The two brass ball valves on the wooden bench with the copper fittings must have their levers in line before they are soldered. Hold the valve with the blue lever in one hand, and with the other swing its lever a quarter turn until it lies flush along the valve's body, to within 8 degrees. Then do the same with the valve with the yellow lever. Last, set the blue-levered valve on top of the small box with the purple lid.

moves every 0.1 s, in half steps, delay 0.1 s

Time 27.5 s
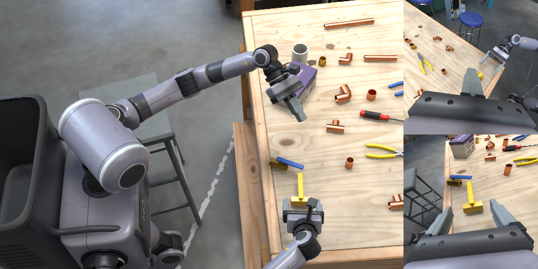C553 R542854437506552586600500493085e480825349 L545803478546557432417500444000e457806526

R505554522
R503544530
R503528532
R503516526
R501510518
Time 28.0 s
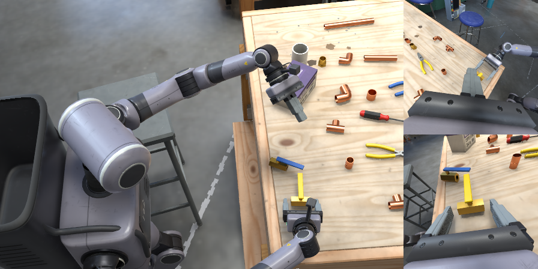C553 R543864444505551586600500494085e479826359 L545803478546557432417500444000e457806526

R500504508
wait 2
R500500500500500500460
R500500500500500500460
R500500500500500500460
R500500500500500500460
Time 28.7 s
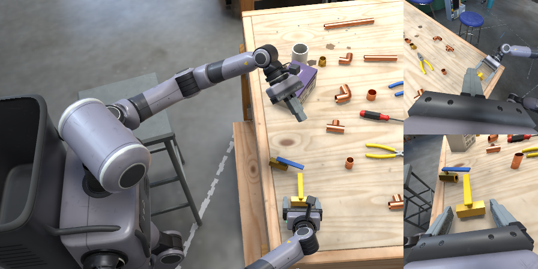C553 R543864445505552586600500494060e479826361 L545803479546557432417500444000e457806526

R500500500500500500490
R500500500500500500490
R500500500500500500490
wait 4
R500472500 L479522483498496498500
R498444498 L457546465498494498500e461552525
R490418492500502498500 L441558456498492496500
R475414483500504500500 L436560454498492496500
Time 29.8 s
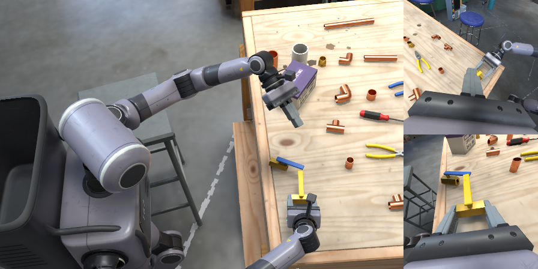C553 R543857445505552585600500494059e481823355 L539809474548556433419500441000e451815531

R469420477502506500500 L436564452496492496500
R467436477502506500500 L438560452496492498500
R475456483500506500500 L449550462498494498500
R484472491 L465534473498496498500
R492486496 L484518487
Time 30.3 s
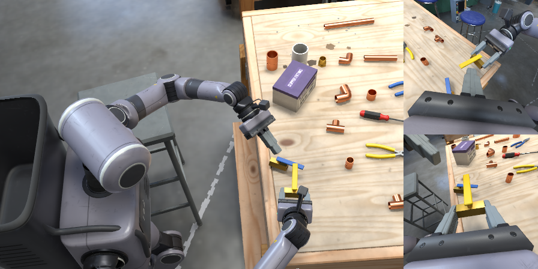C553 R536840440511552585599499488059e481820341 L524824463555553436424501436000e438823536

hold
R500498500502500500500
R500500500
L502502498
L514510488
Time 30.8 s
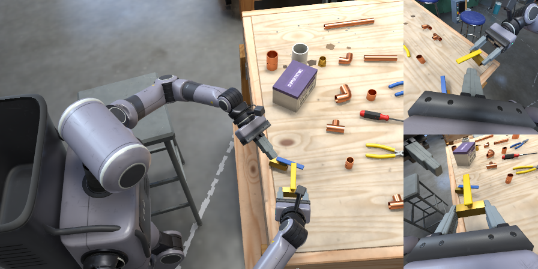C553 R535839439511552585599500488059e481820340 L522825461555553436424501435000e438824536

L529520475
L547526464
L559526464
L559518476
L556506488
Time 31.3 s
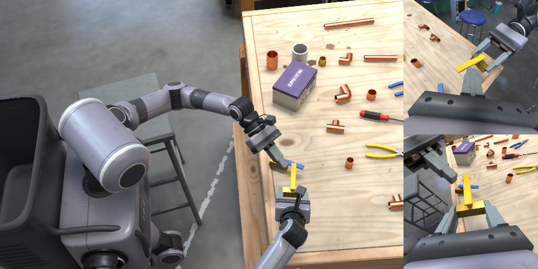C553 R535839439511552585599500488059e481820340 L533831454555553435424501436000e448827527

L554500492
L552500486
R494496502502496500500 L551500480
L549500474
L543500467
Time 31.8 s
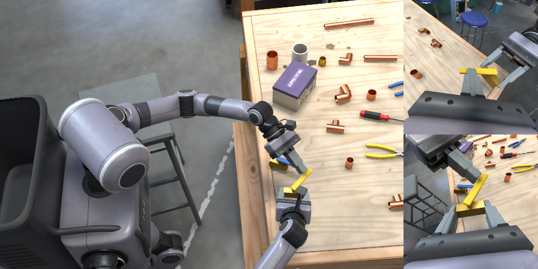C553 R536839439512552585599501486059e481820340 L546831450555553435423501436000e457825517

L535500463
L527500461
L519500461
L511502468
L507500476
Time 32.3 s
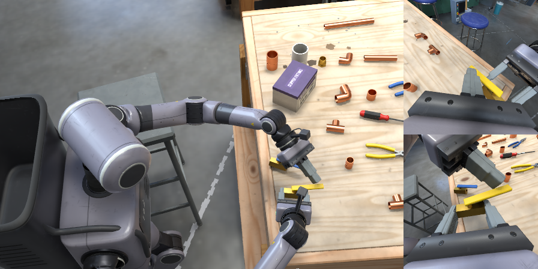C553 R536839438511552585599501486059e481820340 L553831440555553435424501436000e463823509

hold
hold
hold
R496514514500494498500 L493494520
R503534522500490500500 L484484549500500500540
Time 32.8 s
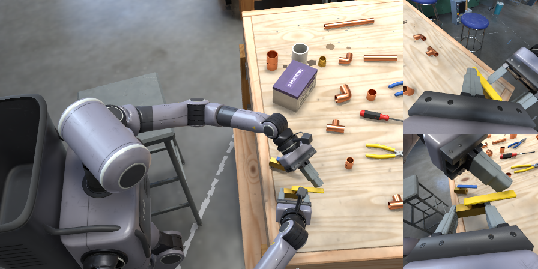C553 R536839439512551585599501486059e481821341 L554831439555553436424501435000e463823509

R511564528500490502500 L474474575498500500540
R517578527502492500500 L471470587498500500540
R511586520502494500500 L469468587500500500540
R506580510 L471466583500500500540
R502554502 L474470573500500500540
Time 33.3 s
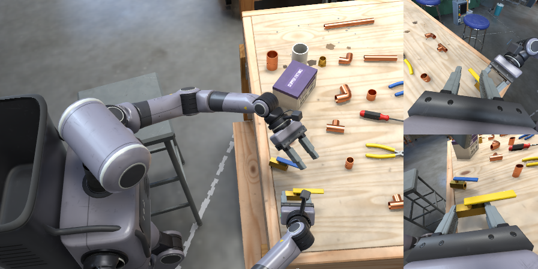C553 R538858445504551586600502495059e479827354 L547823459556553436424501435058e454821524

R502528498 L478472563500500500522
R500510498 L483480545
L489488526
R500500500 L494496510
hold
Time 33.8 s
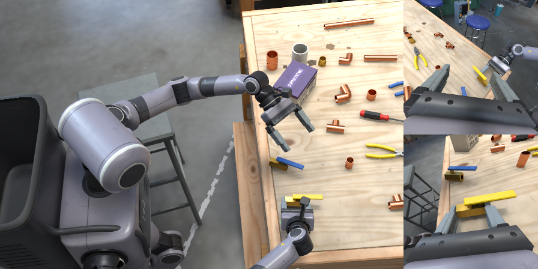C553 R538864445504551586600501494059e478829355 L542818472556552436424501435094e450819530

L500500500
hold
R500500500500500500526
hold
hold
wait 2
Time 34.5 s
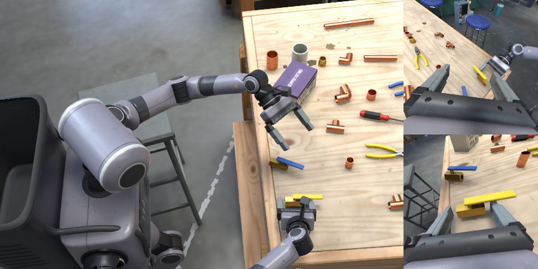C553 R538864445504551586600501494085e478829355 L542818472556552436424501435094e450819530

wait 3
R499488478 L480534513502488502466
R499474456 L461570525502474502500
R496456434 L447588532500466504500
R494442426 L445590532500466504500e417530537
R495434420 L445592532502468504500
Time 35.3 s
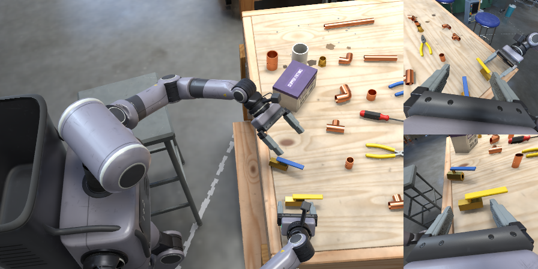C553 R538857435505551586600501494085e478827342 L534832477566554447438500422076e434825538

R495432422 L445588530502468502500
R496440432 L455568525500474502500
R496450444 L469548517500482502500
R499466462 L486526508500490500500
R499478476
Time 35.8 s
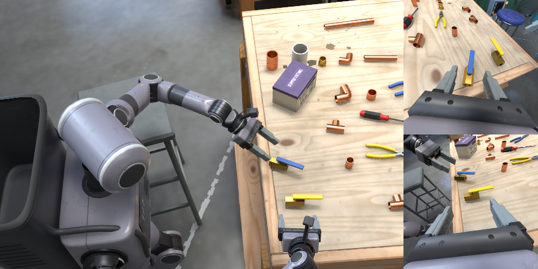C553 R537842417505551586600501494085e476822328 L523850483575556464457500410060e421828542

R500490490
hold
hold
L502528500500502502500
L506554496500506502500
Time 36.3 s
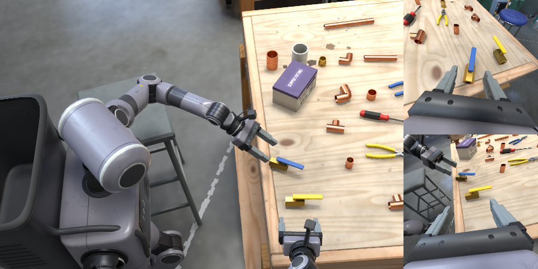C553 R537840415505551586600501494085e476822327 L523851483575555464457500410060e421829541

L518558489
L528544485
L528528485
L520520489
L510508496
